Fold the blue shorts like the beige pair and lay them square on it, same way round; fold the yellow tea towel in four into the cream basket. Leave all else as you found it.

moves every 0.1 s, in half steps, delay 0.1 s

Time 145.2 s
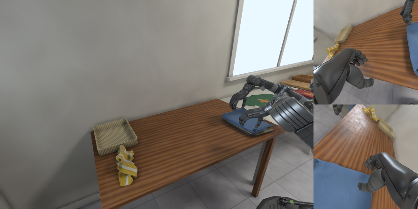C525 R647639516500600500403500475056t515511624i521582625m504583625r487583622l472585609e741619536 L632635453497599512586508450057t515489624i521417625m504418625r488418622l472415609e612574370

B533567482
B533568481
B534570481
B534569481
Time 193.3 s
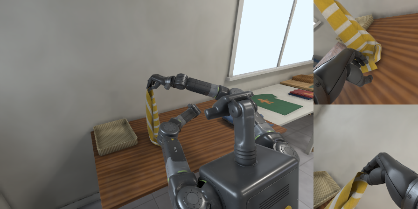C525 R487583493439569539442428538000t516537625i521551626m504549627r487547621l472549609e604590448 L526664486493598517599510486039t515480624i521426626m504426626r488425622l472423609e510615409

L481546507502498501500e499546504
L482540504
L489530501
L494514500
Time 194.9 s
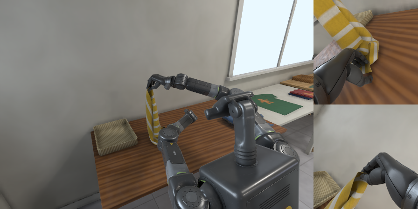C525 R487583492439569539442428538000t516537625i521551626m504549627r487547621l472549609e603590448 L521674489493598519599510488040t514481625i521426626m504426626r488425622l472423609e509624409

L494506498501500504500l500505500
L492504498i500506500m500506500r500506500l500505500
L490504497500498506500t500493500i500506500m500506500r500506500l500505500
L490504497500498506500i500506500m500506500r500506500l500505500e508514502
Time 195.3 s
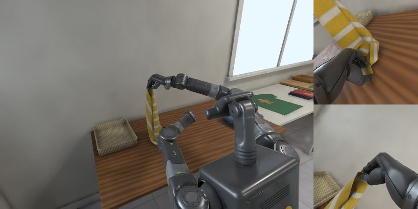C525 R487583492439569539442428538000t516537625i521551626m504549627r487547621l472549609e603591448 L521674489491598519599511488030t515478625i521433626m504433626r488433622l472429609e509624409

L492504498500498506500t500493500i500506500m500506500r500506500l500505500e508518500
L492504498500498506500t500493500i500506500m500506500r500506500l501505500
L492504498500498506500t500493499i500506499m500506499r500506500l501505500
L492504498500500506500t500493499i500507499m500506499r500506499l500505500
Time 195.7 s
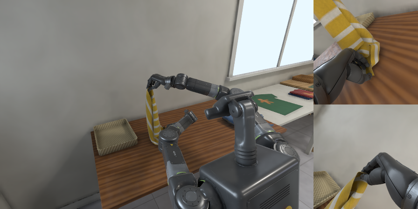C525 R487583492439569539442428538000t516537625i521551626m504549627r487547621l472549609e604590448 L519674490488597519598514489015t515471625i521441626m504441626r488440622l472436609e510625409

L492502498t500493500i500506500m500505500r500506499l500505500
L491500495m500504500r500505500l500505500
L491500495t499495500i500505500m500505500r500504500l500505500
Lt499493499i500506499m500505500r500505500l500505500
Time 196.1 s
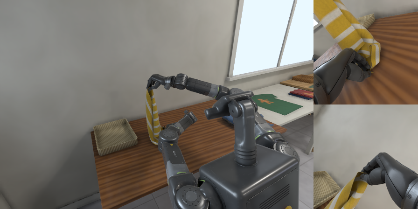C525 R487583492439569539442428538000t516537625i521551626m504549627r487547621l472549609e604590448 L518674490486597519598517489003t516465625i521447626m504447625r488447622l472442609e510625409

Lt499493499i500506498m500505500r500505500l500505500
Lt500494500m500504500l500505500
Lt500493499l500505500
Lt501492499
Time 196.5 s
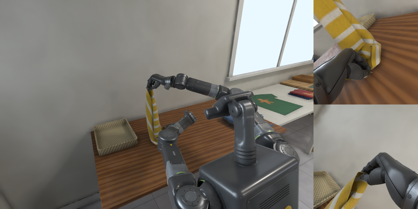C525 R487582492439569539442428538000t516537625i521551626m504549627r487547621l472549609e604590448 L517674489485597519598517489000t514461626i521451625m504451626r488453622l472449609e509625409

Lt502486495i499505498m500504497
Lt504471486i498514494m501509495
Lt506459475i497522489m502513493
Lt507459474i497525487m502513493
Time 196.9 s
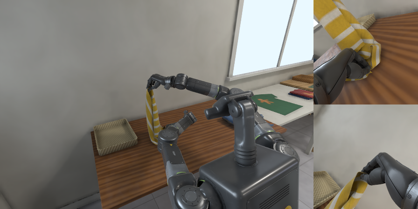C525 R487583492439569539442428538000t516537625i521551626m504549627r487547621l472549609e604590448 L517674489485597519598517489000t514454624i522449626m504453625r488453622l472451609e509625409

Lt507462475m502512493
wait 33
L504490495501504498500
L505480491501508498500
L506468487501512498500
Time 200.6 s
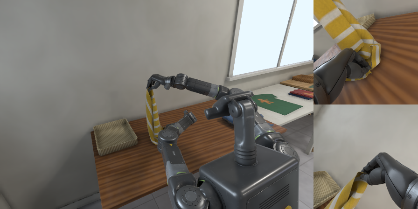C525 R487583492439569539442428538000t516537625i521551626m504549627r487547621l472549609e604590448 L518674489486597519598517488000t514452623i522449626m503454625r488453622l472451609e509625409

L508464486499514496500
L508464488499514496500
L507472489499512498500
L502482492t501505502i499500500m501496501r500496500l500497500
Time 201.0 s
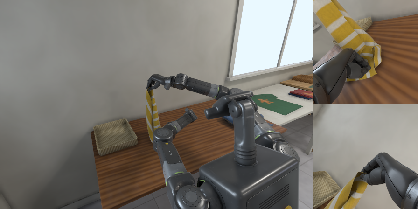C525 R487582492439569539442428538000t516537625i521551626m504549627r487547621l472549609e604590448 L520668487490597520597514480000t514452623i522449626m503454625r488453622l472451609e503622408

Lt501506501i500499500l500496500
Lt500505501m500496501
Lt500496497i500505498m499499499
L501498496t500492496i500507498m499500499
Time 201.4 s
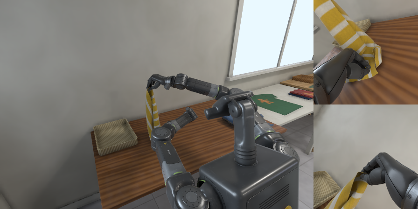C525 R487583492439569539442428538000t516537625i521551626m504549627r487547621l472549609e604590448 L520666487491598520596514477000t515456623i522447626m504451625r488449622l472448609e502621407

Lt500498499i500503499m500499500
hold
L498498499t500505500i500498500m500495501r499496500l500496501
L496498499498502499500t500516502i501488502m499486502r499488501l499486501
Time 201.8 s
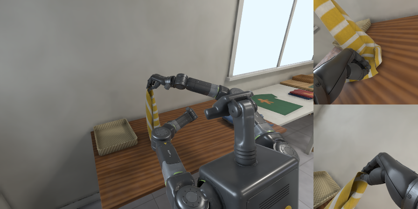C525 R487583492439569539442428538000t516537625i521551626m504549627r487547621l472549609e604590448 L520666487490598520596514477000t514455623i523448626m503450625r488449622l472447609e502621407

L492498500494502498500t500525501i500479501m499475503r500478500l499480500
L490498499492502498500t500522501i499480501m500484500l501482499
L489500501490502497500i498487499m501489499r501488499
L492502500490504497500t500505500i499495498m501496498l501495499
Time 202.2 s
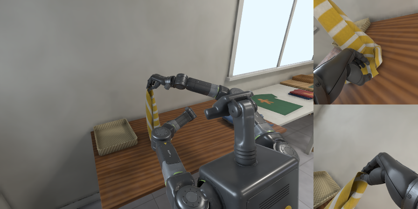C525 R487583492439569539442428538000t516537625i521551626m504549627r487547621l472549609e604590448 L519666487491598517596513476033t514477624i523429627m503429627r487429622l471428610e502620407

L492502500490504499500r500498500
L492502500490504499500i500500499l500499500
L492502500490502499500t501499500i499501500
L492504500490502497500
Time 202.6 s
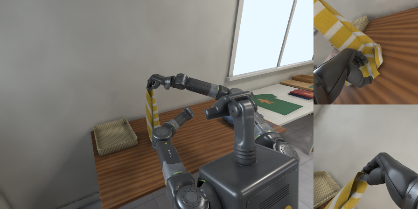C525 R487583492439569539442428538000t516537625i521551626m504549627r487547621l472549609e604590448 L517667487493599510596510472043t514482624i522424625m504425625r488425622l472423609e503621408

L492506500490504497500
L492506500492504500500
L494506498494502500500
L494508498
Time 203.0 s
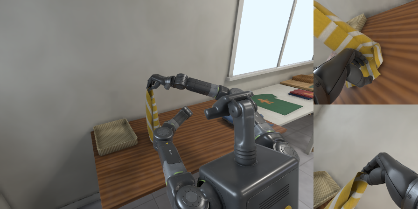C525 R487583492439569539442428538000t516537625i521551626m504549627r487547621l472549609e604590448 L516668487494600503595507470041t515481624i521425626m504425625r488425622l472423609e504621408

L495512496
L495514496
L497516497
L496518499
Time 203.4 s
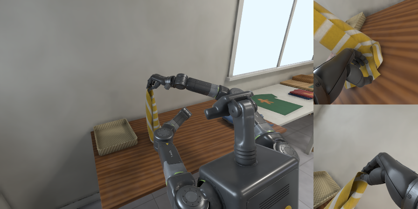C525 R487583492439569539442428538000t516537625i521551626m504549627r487547621l472549609e604590448 L515671487494600502595506470041t515481624i521425626m504425625r488425622l472423609e504623408

L496516499
L499512498
L499506498
hold
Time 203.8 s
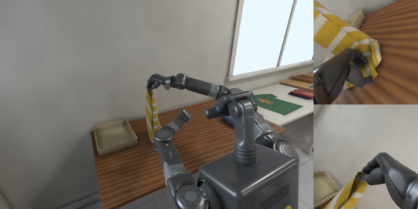C525 R487582492439569539442428538000t516537625i521551626m504549627r487547621l472549609e604590448 L514674488494600502595506470041t515482624i521425626m504425625r488425622l472423609e504624408

Lm501500500
Lt500500501
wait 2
Lt501499500
hold
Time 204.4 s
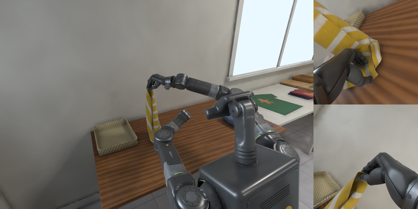C525 R487583492439569539442428538000t516537625i521551626m504549627r487547621l472549609e604590448 L514674488495600502595506470041t515481624i521426626m504425625r488425622l472423609e504624408

Lt500494500i500506500m500505500r500505500l500505500
L497504497t500495500
Li500506500m500505500r500505500l500505500
L494504498501500504500t501495500i500506500m500505500r500505500l500505500
L494504498i500506500m500505500r500505500l500505500
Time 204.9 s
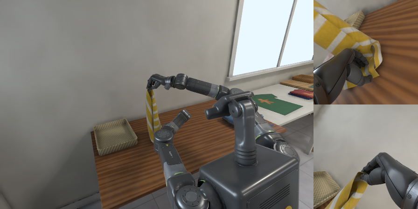C525 R487583492439569539442428538000t516537625i521551626m504549627r487547621l472549609e604590448 L514674488494600502595506470032t514478625i521432626m504431625r488430622l472428609e504624408

L494506498501500504500t500495500i500507500m500505500r500505500l500505500
L495506496501500504500t500494500i500507500m500505500r500505500l500505500
L497506497501500504500i500507500m500505500r500505500l500505500
L495506496500500506500t500494500i500507499m500505500r500505500l500505500
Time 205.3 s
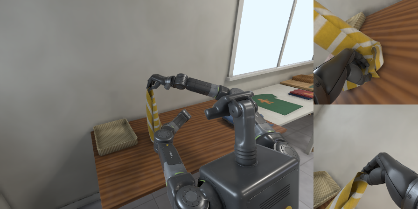C525 R487582492439569539442428538000t516537625i521551626m504549627r487547621l472549609e604590448 L513674488492600503595509469020t515473625i521440626m504437625r488437622l472435609e504624408

L494506498500500506500t500494500i500508499m499505500r500505500l500505500
L494506498502500507500t501494500i500507500m499505500r500505500l501505500
L496506499502500507500t501494500i500506500m500505500r500505500l501505500
L497506497504500509500t501494500i500507499m500505500r500505500l500505500
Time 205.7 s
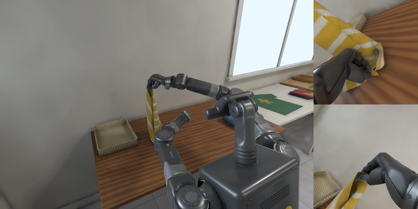C525 R487583492439569539442428538000t516537625i521551626m504549627r487547621l472549609e604590448 L513674488488599504594512470008t514468625i521447626m504443625r488443622l472442609e505625408

L497508497503500513500t501493499m500506499r500505500l500505500
L497508497503500511500t501498499m500506499r500505500l500505500
Lm500506499r500505500l500505500
Lm500506499r500504500l500504500
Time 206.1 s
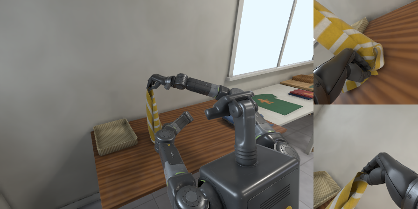C525 R487582492439569539442428538000t516537625i521551626m504549627r487547621l472549609e603590448 L512674489482598507593519470002t514467625i521451625m504448626r488450622l472448609e506625408

Lt502481494i499506497m501504497
Lt505465485i498514493m501508495
Lt507455475i497521489m502511493
Li497522488
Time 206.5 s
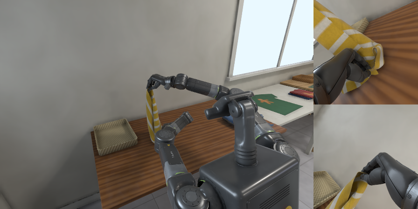C525 R487583492439569539442428538000t516537625i521551626m504549627r487547621l472549609e603590448 L512674489482598507593520470000t515464624i521450625m504449625r488453622l472451609e506625408

Li497524487
hold
Lt506460476
Li497525487
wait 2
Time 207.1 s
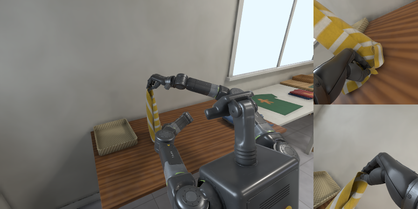C525 R487582492439569539442428538000t516537625i521551626m504549627r487547621l472549609e604590448 L512674489481598507593520470000t515461624i521449626m508449625r488453622l472451609e506625408

Lm497512494
hold
L501502496
L502496494t506459476
L503488490500502500500i497526487
R499496496 L506478487
R499494496 L507466483499504502500
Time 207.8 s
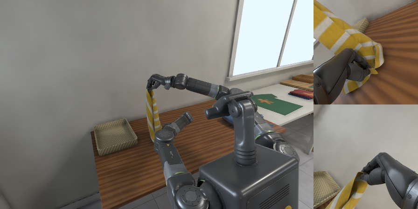C525 R487583493439569539442428538000t516537625i521551626m504549627r487547621l472549609e604590448 L512673488481598507593520469000t515461624i521449626m507449625r488453622l472451609e505625408

R501492496 L508456479499504502500
L506454477500506500500m498512493
R502494499 L507454473500508500500
R502492499 L506454471500510500500i497526486m500513493
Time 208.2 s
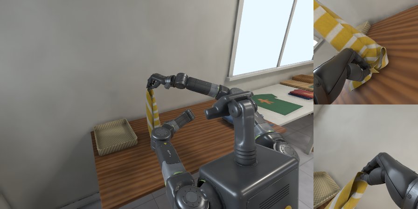C525 R487582492439569539442428538000t516537625i521551626m504549627r487547621l472549609e604590447 L514665484481598507592520466000t515461624i521449626m503451625r488453622l472451609e501621407

R502490499500498500500 L505456468500516500500t507459475
R505490497501496498500 L499456465500520500500i497527486e451470481
R507492498 L495456457500522500500
R507492496500496500500 L492458454500520500500
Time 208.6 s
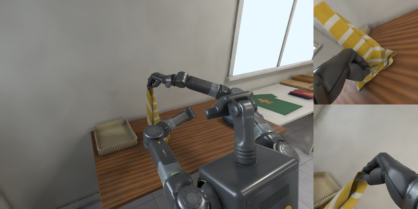C525 R488580493439570538441428537000t516537625i521551626m504549627r487547621l472549609e604590447 L514657478481598510587521456000t515460624i521449626m504451625r488453622l472451609e493615404

R509490496498496499500 L489458449500522500500
R511490497 L488458447500522500500e444458462
R513488497501498498500 L485460442498522499500e444450456
R513488497500496500500 L480460436498522499500
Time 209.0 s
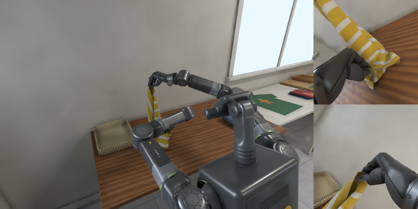C525 R489579493439570536440429536000t516537625i521551626m504549627r487547621l472549609e605589448 L512649469483598513580521444000t515460624i521449626m504451625r488453622l472451609e482609398

R515488498500496500500 L477464434498522499500
R516488500 L476464435500520500500
R515488498501498498500 L477468440500518500500
R513488497 L481472447500514500500
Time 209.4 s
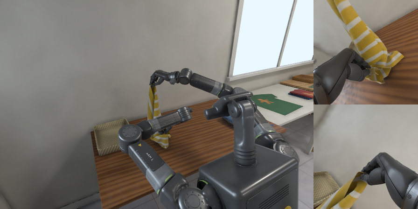C525 R492577493438570535439429535000t516537625i521551626m504549627r487547621l472549609e607589448 L508642456485598515571521433000t515460624i521449626m504451625r488453622l472451609e470603388

R511492497500498500500 L484480458498512499500
R509494498 L489486470500508500500
L496494484
hold
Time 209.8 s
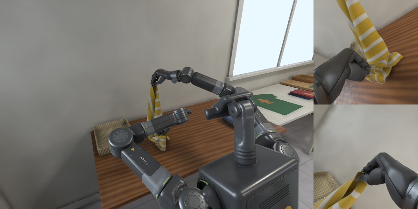C525 R494576493438570534438429534000t516537625i521551626m504549627r487547621l472549609e609589448 L505639449486598516566521428000t515460624i521449626m504451625r488453622l472451609e462602380

L502496499498500499500
hold
hold
hold
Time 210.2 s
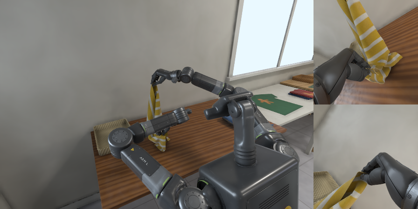C525 R494576493438570534438429534000t516537625i521551626m504549627r487547621l472549609e609589448 L505639449486598515566520427000t515460624i521449626m504451625r488453622l472451609e462602380

hold
hold
L502500501
R503498497
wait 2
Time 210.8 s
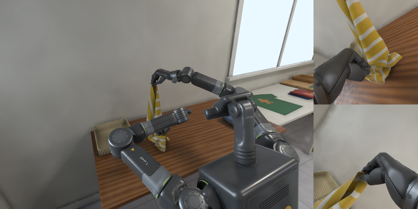C525 R494576493438570534438429534000t516537625i521551626m504549627r487547621l472549609e609589448 L505639449486598515566520428000t515460624i521449626m504451625r488453622l472451609e462602380

hold
R509496498500498500500 L496490493502504501500e491494487
R516494496499496498500 L492480485502510501500e485490477
R526492495499496498500 L485468477502516501500
R533492492499496498500 L481462470500520500500
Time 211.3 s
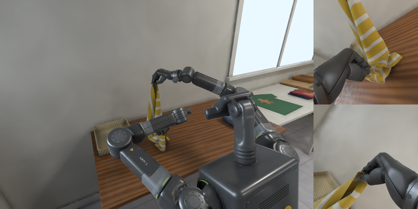C525 R495575493438571534438429534000t516537625i521551626m504549627r487547621l472549609e610589448 L504637448487598516564521426000t515460624i521449626m504451625r488453622l472451609e461601378

R543488493499494498500 L474452466502524501500
R550488491499492496500 L471446461502530501500
R558490491497490495500 L468440456502534501500
R561488490497490495500e545504504 L466434456502536501500
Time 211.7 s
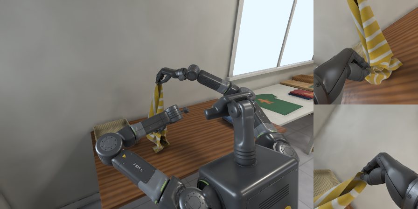C525 R503574492438572531435431532000t516537625i521551626m504549627r487547621l472549609e616590450 L500629442489598519551522417000t515460624i521449626m504451625r488453622l472451609e453600367

R563490488498490493500 L468434458502538501500
R564488484498490493500 L469434461504538501500
R566492485498490493500 L473436464502538501500
R566492485497492495500 L474436468502538501500
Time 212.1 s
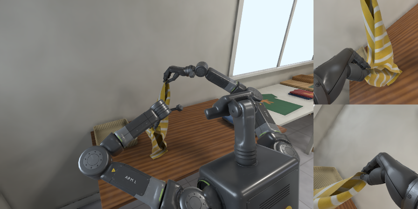C525 R515572489439575526430434528000t516537625i521551626m504549627r487547621l472549609e626591450 L494617434494597523528524407000t515460624i521449626m504451625r488453622l472451609e446601351

R567494483497492495500 L477438471502538501500
R567496481497490495500 L480440474504538501500e493504465
R565496481498490493500 L483440479504536501500e495502474
R568498479498490493500 L484440481506534500500e498498479
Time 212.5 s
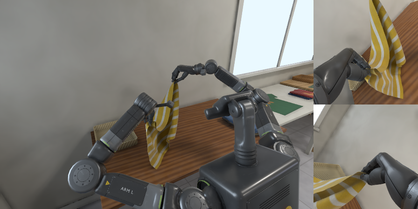C525 R528571486440578521427437525000t516537625i521551626m504549626r487547621l472549609e635594450 L489605429500597525504525403000t515460623i521449626m504450625r488453622l472451609e443603342

R568496477498490493500 L486444484506532500500e499500489
R569498475498490491500 L486444484506530500500
R569498475498490491500 L487446486507528498500
R569500475498490491500e545506485 L484444489507528498500
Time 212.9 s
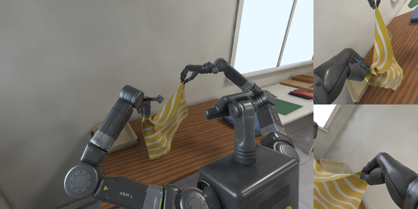C525 R541572482443581516422441521000t516537625i521551626m504549626r487547621l472549609e644596449 L486594426506596529483529406000t515460623i521449626m504450625r488453622l472451609e443603339

R569500473496490493500 L486446490507528498500
R570500471498490493500 L488448492504528499500
R568500471498490493500 L489450495504528499500
R566502472498492491500 L488454497507526498500
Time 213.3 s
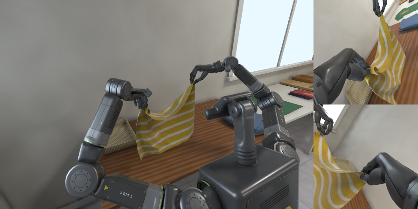C525 R554572477446583511418445517000t517537625i521551626m504549626r487547621l472549609e653597446 L483584424513594531466533412000t515460623i521449626m504450625r488453622l472451609e443602341

R554502475498492493500t505546472 L492462498507522498500
R546500477499494496500 L492470498504518499500
R534502482499496496500 L496476499502514501500
R526500486499496496500 L498482499502508501500
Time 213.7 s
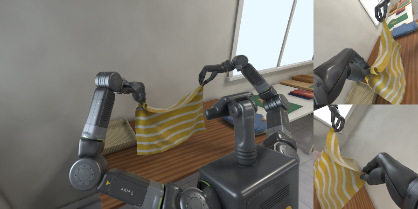C525 R566573472449586508415448513000t517537625i521551626m504549626r487547621l472549609e659600444 L481576424519593532453537420000t515460623i521449626m504450625r488453622l472451609e445601345

R515498492
L501494498500502500500
hold
hold
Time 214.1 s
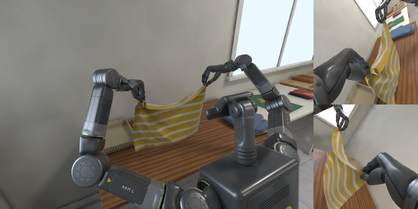C525 R569573471450587507414450512000t517537625i521551626m504549626r487547621l472549609e661600443 L481574424520593531450537422000t515460623i521449626m504450625r488453622l472451609e445600347

hold
hold
hold
hold
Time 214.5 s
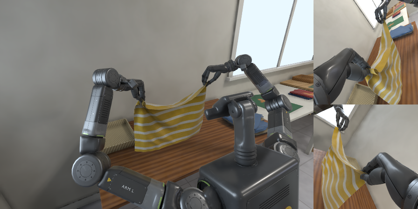C525 R569573471450587506414450512000t517537625i521551626m504549626r487547621l472549609e661600443 L481574424520593531450537422000t515460623i521449626m504450625r488453622l472451609e445600347

hold
hold
hold
hold
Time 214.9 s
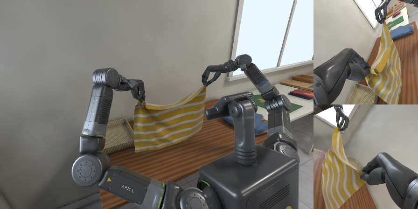C525 R569573471450587506414450512000t517537625i521551626m504549626r487547621l472549609e661600443 L481574424520593531450537422000t515460623i521449626m504450625r488453622l472451609e445600347

hold
hold
hold
hold
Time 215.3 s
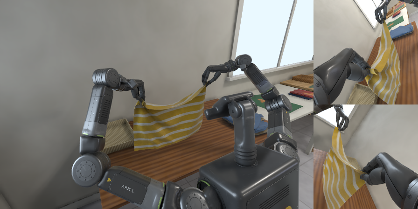C525 R569573471450587506414450512000t517537625i521551626m504549626r487547621l472549609e661600443 L481574424520593531450537422000t515460623i521449626m504450625r488453622l472451609e445600347

hold
hold
hold
hold
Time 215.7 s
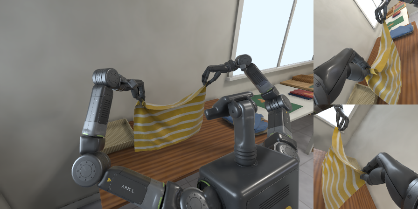C525 R569573471450587506414450512000t517537625i521551626m504549626r487547621l472549609e661600443 L481574424520593531450537422000t515460623i521449626m504450625r488453622l472451609e445600347

hold
hold
hold
hold
